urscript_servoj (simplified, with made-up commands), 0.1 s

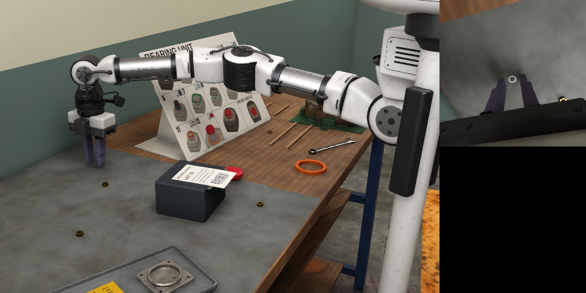R joints -13 99 -104 42 -73 87 121, 818 390 872, 0 1 -100, -92 -39 0, 26. Torso joints 579. Base. Camera -245 845 1360, 72 -58 -38, -63 -78 0
servoj([-0.2349, 1.7212, -1.8229, 0.7342, -1.2760, 1.5101, 2.1067])
rq_move(194)
set_torso([0.579])
set_base([0.000, 0.000, 0.0000])

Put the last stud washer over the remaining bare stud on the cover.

servoj([-0.2347, 1.7162, -1.8287, 0.7387, -1.2833, 1.5021, 2.1106])
set_base([0.000, 0.000, -0.0003])
